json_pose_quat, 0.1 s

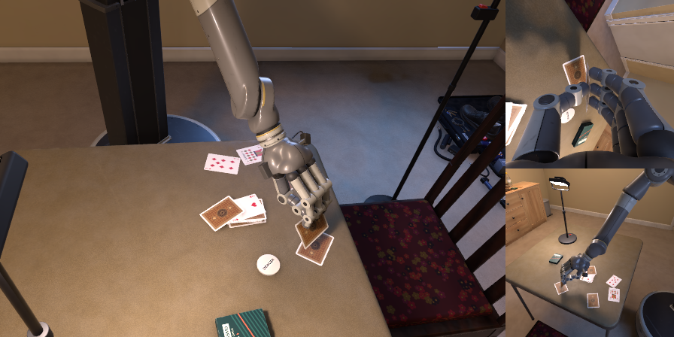R 793 -282 794, 70 -7 -71, 71 -7 70, 0, tips 0 -13 175, 30 7 178, 0 8 178, -30 8 178. Camera 965 -849 1479, -36 61 -71, 81 58 9
{"arm": {"position": [0.793, -0.282, 0.794], "rotation": [0.284, 0.686, 0.620, 0.254], "gripper": 0.000, "thumb": [0.000, -0.013, 0.175], "index": [0.030, 0.007, 0.178], "middle": [0.000, 0.008, 0.178], "ring": [-0.030, 0.008, 0.178]}}

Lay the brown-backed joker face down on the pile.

{"arm": {"position": [0.797, -0.284, 0.793], "rotation": [0.288, 0.681, 0.621, 0.261], "thumb": [0.000, -0.012, 0.175], "index": [0.030, 0.006, 0.178], "middle": [0.000, 0.007, 0.177]}}
